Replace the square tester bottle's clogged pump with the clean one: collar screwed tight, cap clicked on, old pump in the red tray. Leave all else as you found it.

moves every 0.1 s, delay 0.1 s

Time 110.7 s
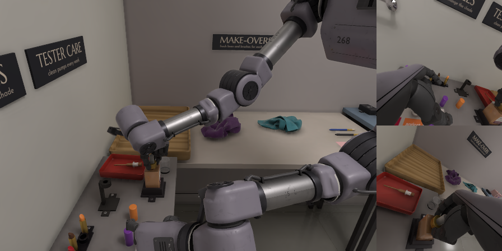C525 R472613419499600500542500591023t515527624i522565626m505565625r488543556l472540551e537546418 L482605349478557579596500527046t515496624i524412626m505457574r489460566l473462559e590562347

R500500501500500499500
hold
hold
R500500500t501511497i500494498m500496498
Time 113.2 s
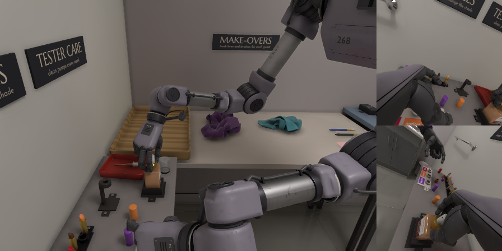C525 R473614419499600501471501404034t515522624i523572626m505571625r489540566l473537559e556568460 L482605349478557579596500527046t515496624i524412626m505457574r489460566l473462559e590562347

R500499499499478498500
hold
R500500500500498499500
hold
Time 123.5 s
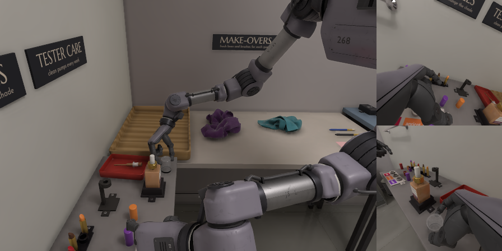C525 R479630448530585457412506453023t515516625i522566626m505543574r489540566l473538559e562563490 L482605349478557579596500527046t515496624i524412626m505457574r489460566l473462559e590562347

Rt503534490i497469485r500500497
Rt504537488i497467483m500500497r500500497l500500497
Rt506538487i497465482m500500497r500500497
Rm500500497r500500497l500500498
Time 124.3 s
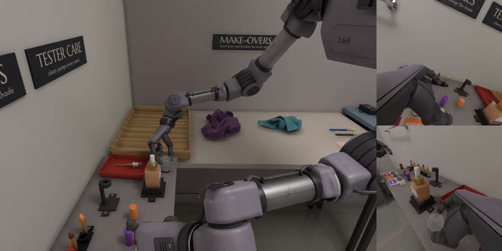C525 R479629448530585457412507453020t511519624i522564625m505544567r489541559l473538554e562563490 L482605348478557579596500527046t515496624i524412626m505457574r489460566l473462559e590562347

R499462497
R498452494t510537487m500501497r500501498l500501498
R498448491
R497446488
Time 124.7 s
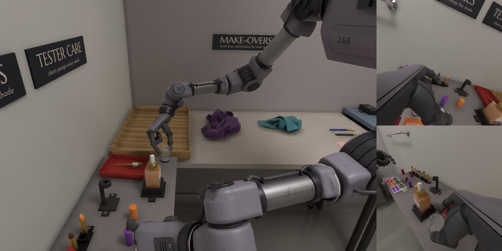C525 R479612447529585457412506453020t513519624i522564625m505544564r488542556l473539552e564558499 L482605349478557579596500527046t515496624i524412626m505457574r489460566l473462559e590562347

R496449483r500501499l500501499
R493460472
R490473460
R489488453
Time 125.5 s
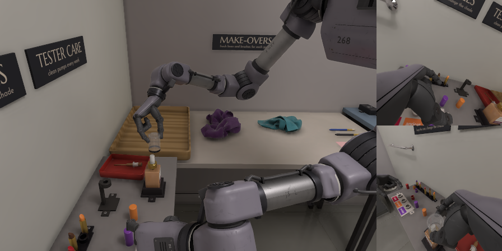C525 R472592423530585456412506452021t514519624i522564625m505545563r488543555l472540551e556564480 L482605348478557579596500527046t515496624i524412626m505457574r489460566l473462559e590562347

R499501497
hold
hold
R500505500
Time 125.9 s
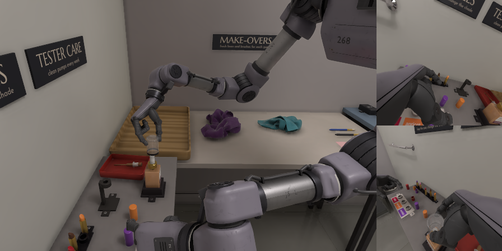C525 R472592421530585457412506453021t514519624i522564625m505545563r488543555l472540551e555565477 L482605349478557579596500527046t515496624i524412626m505457574r489460566l473462559e590562347

R499511499
R498518498
R498522497
R499519498t509538487i497464482
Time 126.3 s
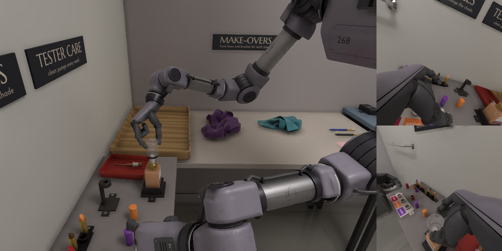C525 R471597420530585457412506453021t514519624i522564625m505545563r488543555l472540551e556566474 L482605349478557579596500527046t515496624i524412626m505457574r489460566l473462559e590562347

R499514499
R499510500
R500509500
R500509500
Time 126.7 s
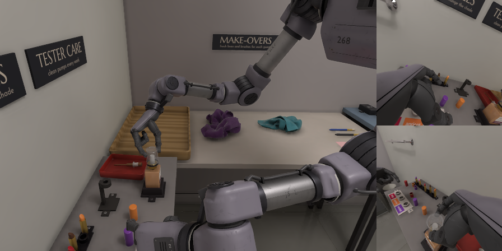C525 R471603420530585457412507452021t516519624i522565626m505545563r488543555l472540551e556566473 L482605349478557579596500527046t515496624i524412626m505457574r489460566l473462559e590562347

R500510500
R500510500
R500509500
R500509500
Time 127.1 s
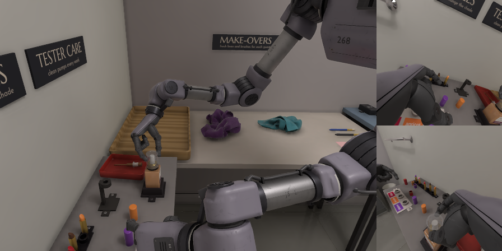C525 R471607420530585456412506453021t517519625i522565626m505545563r488543555l472540551e556567472 L482605349478557579596500527046t515496624i524412626m505457574r489460566l473462559e590562347

R502511500
R503510500t502538487
Rt500540487i497466482
hold
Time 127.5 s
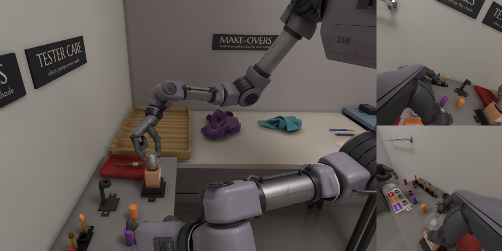C525 R470607420529585456412506452022t518517625i522563625m505545563r488543555l472540551e556567472 L482605349478557579596500527046t515496624i524412626m505457574r489460566l473462559e590562347

hold
R503506500
R503502500
R503499500
R502497501
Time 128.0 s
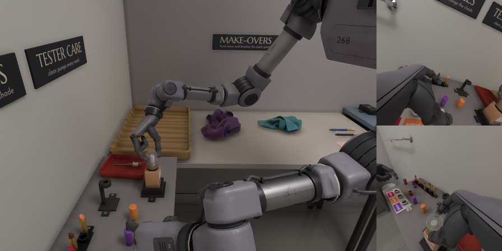C525 R470607419530585456412506453022t515517624i522563625m505545563r488543555l472540551e556567472 L482605348478557579596500527046t515496624i524412626m505457574r489460566l473462559e590562347

hold
Rt506539487
R500499500
hold
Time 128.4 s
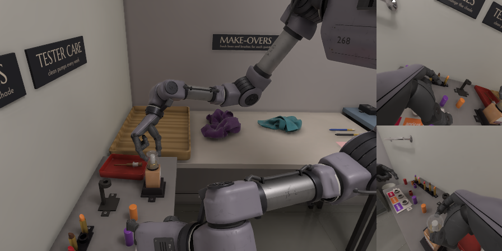C525 R471606420530585457412507453021t513518624i522563625m505545563r488543555l472540551e557567472 L482605348478557579596500527046t515496624i524412626m505457574r489460566l473462559e590562347

Rt506530492i498473488
R500500500t502511499i499490497
R500501500t500499500i500501500
hold
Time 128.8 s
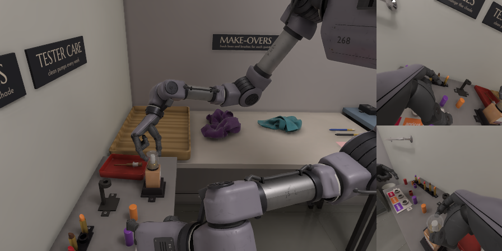C525 R471606420530585457412506453023t513516624i522564626m505545563r488543555l472540551e557567472 L482605349478557579596500527046t515496624i524412626m505457574r489460566l473462559e590562347

R500502500
Rt500499500i500499500
Rt500497500i500501500
R500497502t501495499i501508499m500499503r500499503l500499502
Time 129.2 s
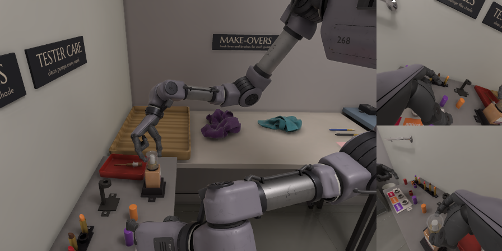C525 R471607420530585457412506453026t513515624i522567626m505545563r488543555l472540551e557567472 L482605349478557579596500527046t515496624i524412626m505457574r489460566l473462559e590562347

R499491503t501495500i501513499m500499507r500497506l500499504
R497481505t501495500i501514500m500498507r500498507l500499504
R494472508t501494500i501511500m500500506r500499506l500499505
R489466514t501492500i501509500m500500504r500500504l500499504
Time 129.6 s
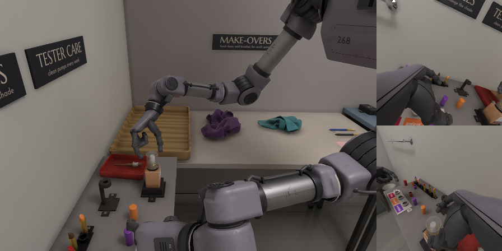C525 R470600422529585457412506453039t515508624i524582625m505543571r489541563l473538556e555565475 L482605348478557579596500527046t515496624i524412626m505457574r489460566l473462559e590562347

R486465519t500495500m500501503r500500503l500499503
R486468520t500498500l500500502
R488472519t500501500
R491482513m500500501
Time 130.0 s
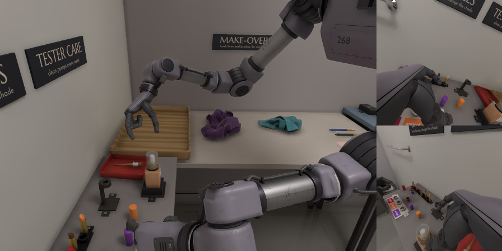C525 R465588429529585457412506453047t515503624i524587625m505544574r489541566l473538559e550560481 L482605349478557579596500527046t515496624i524412626m505457574r489460566l473462559e590562347

R494488508
hold
hold
hold
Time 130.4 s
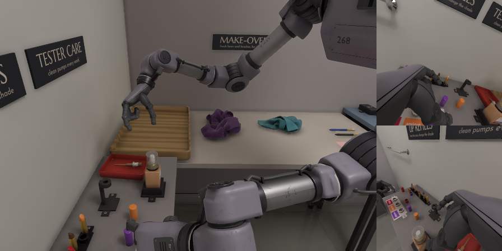C525 R463583432530585457412506453047t515504624i524588625m505544574r489541566l473538559e547557485 L482605349478557579596500527046t515496624i524412626m505457574r489460566l473462559e590562347

R500500500
hold
hold
hold
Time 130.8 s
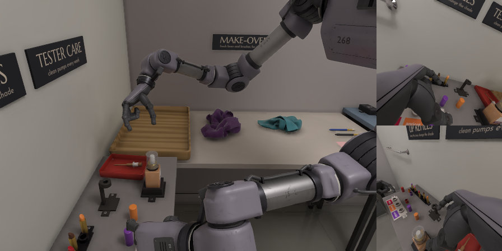C525 R463583432530585457412506453047t515504624i524588625m505544574r489541566l473538559e547557485 L482605349478557579596500527046t515496624i524412626m505457574r489460566l473462559e590562347

hold
hold
hold
hold
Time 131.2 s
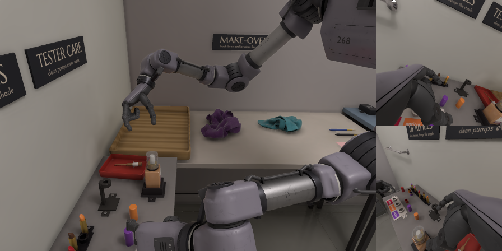C525 R463583432530585457412506453047t515504624i524588625m505544574r489541566l473538559e547557485 L482605349478557579596500527046t515496624i524412626m505457574r489460566l473462559e590562347

done
